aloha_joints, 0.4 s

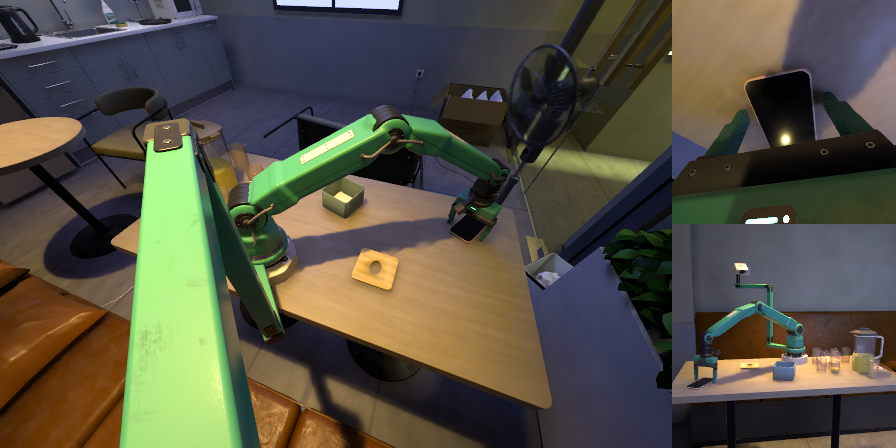R joints 14 58 60 57 -31, 616 -149 735, 7 -2 -100, -29 96 -4, 97. Camera 14 -447 1307, 29 63 -73, 91 -42 0
[0.238, 1.019, 1.055, 0.990, -0.533, 0.88]

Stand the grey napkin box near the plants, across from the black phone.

[0.237, 0.981, 1.059, 1.021, -0.532, 0.88]
